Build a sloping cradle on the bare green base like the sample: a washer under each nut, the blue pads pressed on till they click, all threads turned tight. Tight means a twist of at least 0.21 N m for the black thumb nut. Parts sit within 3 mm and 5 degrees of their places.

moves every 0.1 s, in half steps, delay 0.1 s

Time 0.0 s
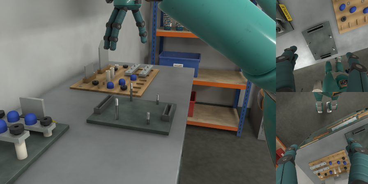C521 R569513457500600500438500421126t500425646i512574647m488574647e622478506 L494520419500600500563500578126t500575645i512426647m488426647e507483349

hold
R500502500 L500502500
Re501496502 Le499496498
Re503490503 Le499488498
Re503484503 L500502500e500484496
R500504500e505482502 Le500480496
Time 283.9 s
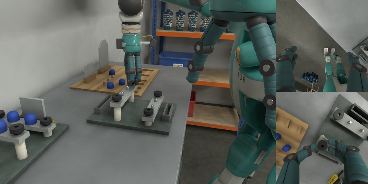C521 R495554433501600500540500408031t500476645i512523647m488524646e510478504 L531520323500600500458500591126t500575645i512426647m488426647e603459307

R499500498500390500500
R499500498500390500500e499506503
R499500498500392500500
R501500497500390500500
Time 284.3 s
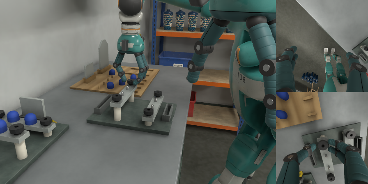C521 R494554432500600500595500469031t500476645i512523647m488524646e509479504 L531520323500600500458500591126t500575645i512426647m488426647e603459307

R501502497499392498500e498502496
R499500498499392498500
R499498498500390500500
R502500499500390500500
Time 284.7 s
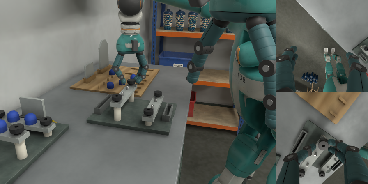C521 R494554432500600500587500548031t500476645i512523647m488524646e509480504 L531520323500600500458500591126t500575645i512426647m488426647e603459307

R502500499500402500500e500502500
R502500499500424500500
R502500499500452500500
hold
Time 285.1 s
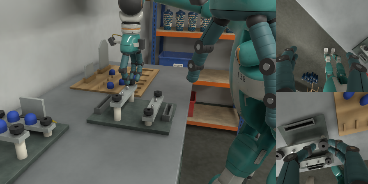C521 R495554432500600500540500592031t500476645i512523647m488524646e509481504 L531520323500600500458500591126t500575645i512426647m488426647e604458307

R500500500500496500500
hold
hold
Rt500504500i500495500m500495500
hold
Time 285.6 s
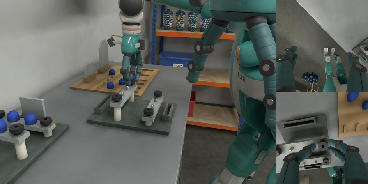C521 R495554432500600500535500594031t500476645i512523647m488524647e509482504 L531520323500600500458500591126t500575645i512426647m488426647e603458307

Rt500504500i500495500m500495500
Rt500504500i500498500m500495500
Rt500504500i500501500m500501500
Rt500499500i500499500m500499500
Rt500507498i500493498m500493498
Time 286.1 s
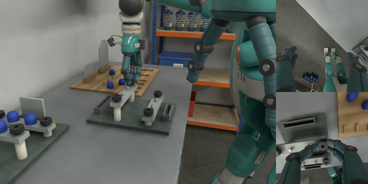C521 R495554432500600500535500594022t500481646i512520647m488520647e509482504 L531520323500600500458500591126t500575645i512426647m488426647e603458307

Rt500514494i500486495m500486495
Rt500521491i500482493m500482493
Rt500519491
R499498498500514500500t500514494i500488496m500488496
R499498498500540500500t500513495i500489497
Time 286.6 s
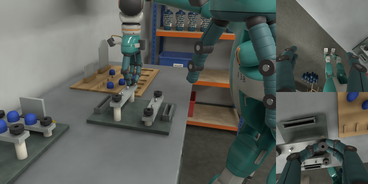C521 R495554432500600500536500593018t500483645i512518646m488518646e509482504 L531520323500600500458500591126t500575645i512426647m488426647e603458307

R498498501500570500500
R498498501500598500500t500515494i500487496m500486496e502490499
R498498501501612502500t500514495i500488496m500487496
R498500501501616502500t500513495m500488496
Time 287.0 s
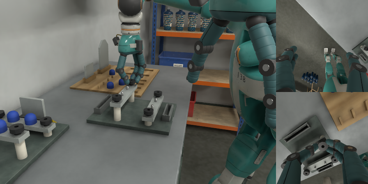C521 R495554432501600500576499565018t500483645i512518647m488518646e509481504 L531520323500600500458500591126t500575645i512426647m488426647e603458307

R500500500499616503500t500515494i500487495m500486495e503492501
R500500500498616501500t500517492i500485494m500485494
R500500500500618500500t500519491i500484494m500483494
R500500500500618500500e502490499
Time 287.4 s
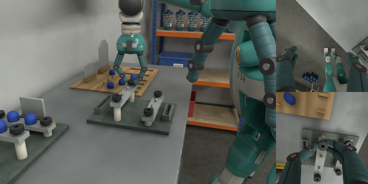C521 R495554433500600500599500483018t500482645i512518646m488518647e509480504 L531520324500600500458500591126t500575645i512426647m488426647e604458307

R500498500501616502500
R500498500501616502500m500484494
R500500500500618500500e502492499
R500500500500618500500
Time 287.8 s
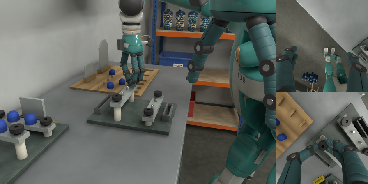C521 R495554433500600500549500413018t500482645i512517646m488517647e510478504 L531520323500600500458500591126t500575645i512426647m488426647e603459307

R499498498501618502500
R501500497501618502500e503486496
R499500498501616502500
R499498498500616500500
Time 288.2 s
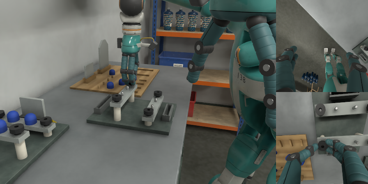C521 R495554433500600500463500407018t500482645i512517646m488517646e510476504 L531520323500600500458500591126t500575645i512426647m488426647e603459307

R499500498500618500500
R499500498501618502500e502488495
R499500498501618502500
R499500498500616500500
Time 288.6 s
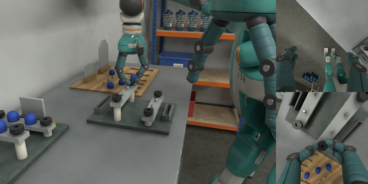C521 R496554432500600500405500470018t500482645i512517646m488517646e510475503 L531520323500600500458500591126t500575645i512426647m488426647e603458307

R499500498500618500500t500518493i500487496m500486495e502488495
R499500498500618500500t500514495i500490497m500489496
R499498498501616502500t500515494
R498500496500616500500t500514494e502490495
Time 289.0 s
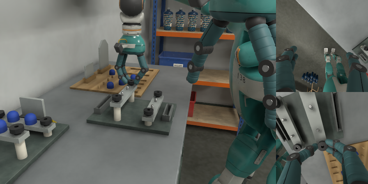C521 R495554432500600500416500555018t500482645i512517646m488517647e511473502 L531520323500600500458500591126t500575645i512426647m488426647e603459307

R498500496500604500500
R499500498500578500500t500515494i500489496m500488496
R499500498500550500500t500517493i500487495m500486495
R499498498500522500500t500519492i500485494m500484494
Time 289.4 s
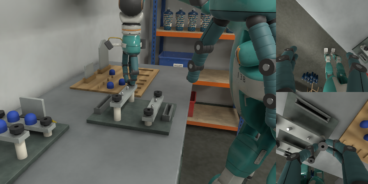C521 R495554432500600500476500597018t500482645i512517647m488518647e511471501 L531520323500600500458500591126t500575645i512426647m488426647e603458307

Rt500520491i500484494m500483493
Rt500519491
hold
R500500500500496500500t500510496i500492497m500491497
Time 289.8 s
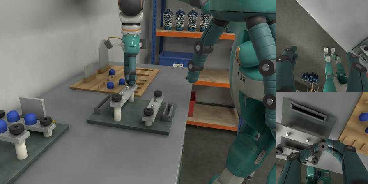C521 R495554432500600500486500599018t500483645i512517647m488518647e511471501 L531520323500600500458500591126t500575645i512426647m488426647e603458307

R500500500500490500500t500500501i500499500m500499500
R502498499500480500500t500498500i500501500m500501500
R502500499500466500500t500497500i500502500m500503500
R500500500500446500500t500497499i500503499m500504499e500500500
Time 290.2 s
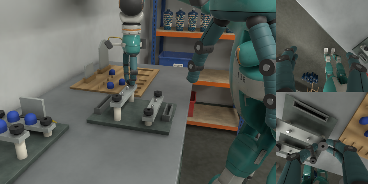C521 R495554432500600500475500597022t500481645i512519647m488519647e511471501 L531520323500600500458500591126t500575645i512426647m488426647e603458307

R500500500500426500500t500497500i500503500m500504500
R500500500499408498500t500498500i500503500m500503500
R501502502499396498500t500498500e498510505
R501500502500390500500t500498500
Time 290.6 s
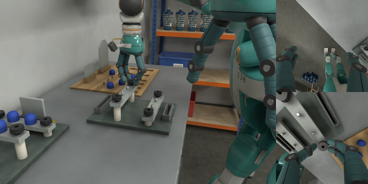C521 R495554432500600500424500565028t500478645i512522647m488523647e511472501 L531520323500600500458500591126t500575645i512426647m488426647e603458307

R501500502500386500500
R502500504499386498500e500506504
R499500503499388498500
R498500501500388500500
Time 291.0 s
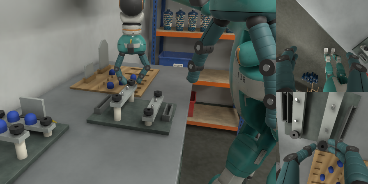C521 R496554432500600500401500485030t500476645i512523647m488524647e510474503 L531520323500600500458500591126t500575645i512426647m488426647e603458307

R499502503500388500500e499506503
R501500502500388500500
R500498500499386498500
R498500501499386498500
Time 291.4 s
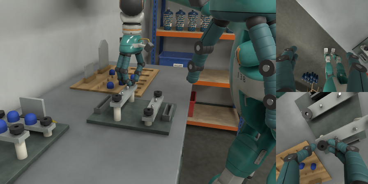C521 R495554433500600500447500415030t500476645i512523647m488524647e510476503 L531520323500600500458500591126t500575645i512426647m488426647e603458307

R496500500500388500500e499504503
R498500501500388500500
R499500498500386500500
R497500499500388500500e499502498
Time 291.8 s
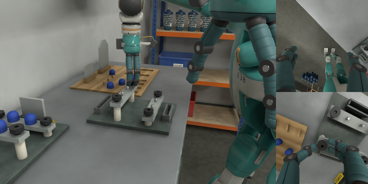C521 R495554433500600500529500404030t500476645i512523647m488524647e510478504 L531520323500600500458500591126t500575645i512426647m488426647e603459307

R497500499500386500500
R499500498499386498500
R500502500501388497500
R499500498500388500500e498502496
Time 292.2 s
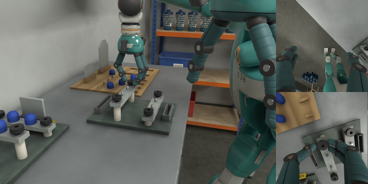C521 R495554432501600500592500460030t500476645i512523647m488524647e509479504 L531520323500600500458500591126t500575645i512426647m488426647e603458307

R501500497500386500500
R501498497500386500500
R502500499499388498500
R502502499499400498500e499502498
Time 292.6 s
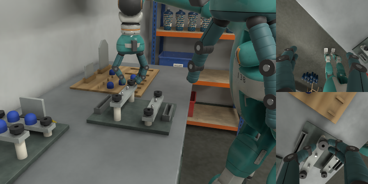C521 R495554432500600500590500543030t500476645i512523647m488524647e509481504 L531520323500600500458500591126t500575645i512426647m488426647e603459307

R500500500500422500500
R499498498500452500500
R502500499500480500500
hold
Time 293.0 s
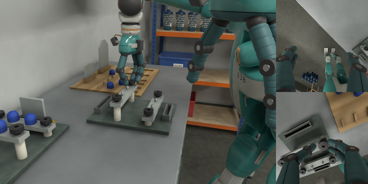C521 R495554432500600500559500581030t500476645i512523647m488524647e509481504 L531520323500600500458500591126t500575645i512426647m488426647e603459307

hold
hold
Rt500504501i500494500m500495500
hold
Rt500504500m500495500
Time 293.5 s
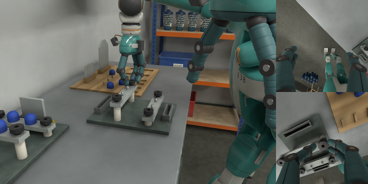C521 R495554432500600500559500581027t500477646i512521647m488522647e509481504 L531520323500600500458500591126t500575645i512426647m488426647e603459307

Rt500506500i500499500m500495500
Rt500502499i500498499m500499499
R497500499t500512496i500489497m500491497
Rt500521490i500481493m500483493
Rt500519492i500483494m500484494
R500500500500514500500t500520491i500482493m500483494
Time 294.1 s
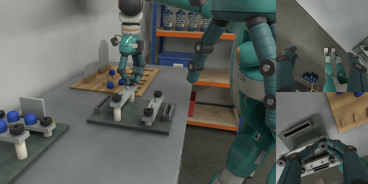C521 R495554432500600500559499581019t500483645i512518647m488519646e509481504 L531520323500600500458500591126t500575645i512426647m488426647e603459307

R498498501500540500500t500521490i500481492m500482493
R498498501500564500500t500520491i500482493m500484494
R498500501499578503500t500516493i500486494m500488495e503492501
R498500501499586503500i500486495
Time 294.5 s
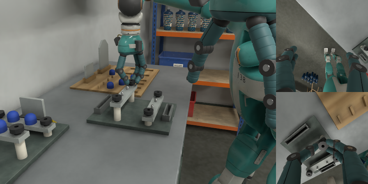C521 R495554432501600500579499562018t500483645i512518647m488517646e509482504 L531520323500600500458500591126t500575645i512426647m488426647e603459307

R498498501500588500500i500485494m500487495
R498500501500586500500i500486495m500488496
R500500500500588500500e502490499
R501498502500588500500t500517492i500484494m500486495
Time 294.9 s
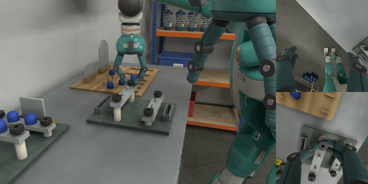C521 R495554432500600500600500500018t500483645i512518647m488518646e509481504 L531520323500600500458500591126t500575645i512426647m488426647e603458307

R501498502500588500500t500520491i500482493m500484494
R500500500501584502500t500516493i500485495m500487496
R500500500501580502500e502492499
R500498500500570500500t500517492i500484494m500487495
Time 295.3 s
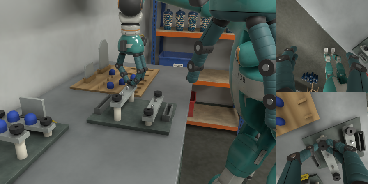C521 R495555433500600500579500439018t500483645i512518647m488517646e509479504 L531520323500600500458500591126t500575645i512426647m488426647e603459307

R500500500500556500500t500516493i500485495m500488496
R502500499500548500500
R502498499500544500500t500518492i500484494m500487495
R500500500500544500500i500485494
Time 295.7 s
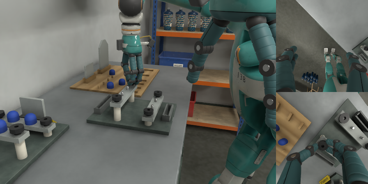C521 R495554433500600500544500410018t500482645i512518647m488517646e510478504 L531520323500600500458500591126t500575645i512426647m488426647e603458307

R500500500500546500500t500518492m500488495e501494497
R500498500501546502500
R500498500501546502500t500517493i500486495m500489496
R499500498500544500500
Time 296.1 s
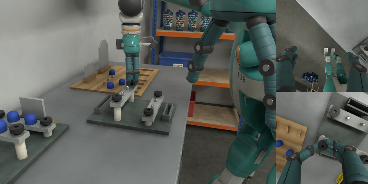C521 R495554433500600500511500401018t500482645i512517646m488517646e510478504 L531520323500600500458500591126t500575645i512426647m488426647e603458307

R499498498500544500500
R501498497500546500500t500518492m500488496e501492497
R501500497500546500500t500521490i500483493m500486494
R499498498500546500500t500523489i500482493m500484494
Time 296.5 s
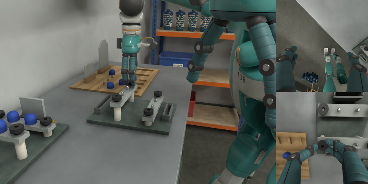C521 R495555433500600500477500403018t500482645i512517646m488517646e510477504 L531520323500600500458500591126t500575645i512426647m488426647e603459307

R499498498500544500500t500524488i500481492m500483493
R499498498500546500500
R499498498500546500500
R499498498501546502500e502488495
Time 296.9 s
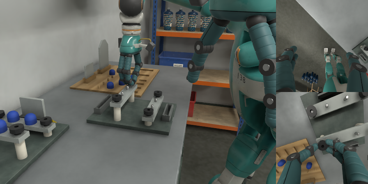C521 R495555433501600500446500416018t500482645i512517646m488517646e510477504 L531520323500600500458500591126t500575645i512426647m488426647e603459307

R499498498501546502500
R499498498500538500500
R498498501500526500500
R498498501500520500500
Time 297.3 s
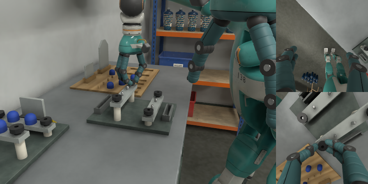C521 R496555432500600500422500438017t500482645i512516646m488517646e510475503 L531520323500600500458500591126t500575645i512426647m488426647e603459307

R498498501500518500500
R498498501500516500500
R496498502500516500500
R496498502501516502500i500484493m500481493
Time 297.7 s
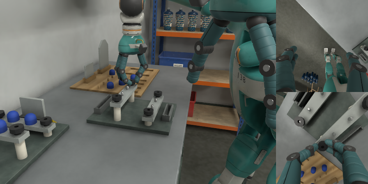C521 R496555432501600500414500448017t500483645i512515646m488518646e510475503 L531520323500600500458500591126t500575645i512426647m488426647e603459307

R500500500500494500500
hold
hold
hold
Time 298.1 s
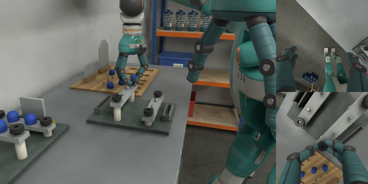C521 R496555432501600500414500448017t500483645i512515646m488518646e510475503 L531520323500600500458500591126t500575645i512426647m488426647e603458307

hold
R500500500500524500500
R500500500500548500500
R500500500500550500500
R500500500500542500500
